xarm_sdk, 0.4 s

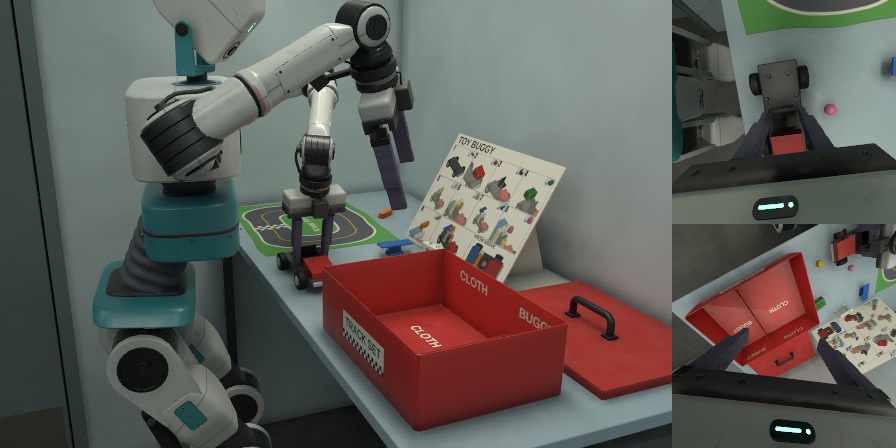R 382 -411 1102, 31 22 -93, 34 88 32, 128. L 293 -13 826, -4 19 -98, 98 20 0, 54. Base. Camera 66 -1469 1375, 18 93 -30, 98 -19 -1
right.set_servo_cartesian([381.9, -411.3, 1102.3, 160.8, 11.4, 154.7])
right.set_gripper_position(850)
left.set_servo_cartesian([292.6, -13.1, 826.0, -179.7, -11.3, 101.4])
left.set_gripper_position(360)
base.move(0.0, 0.0, 0.0)

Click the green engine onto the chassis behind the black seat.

right.set_servo_cartesian([414.7, -387.4, 1094.0, 148.2, 11.9, 147.3])
left.set_servo_cartesian([292.6, -13.2, 826.0, -179.8, -11.3, 101.4])
base.move(-0.2, 0.0, 0.0)
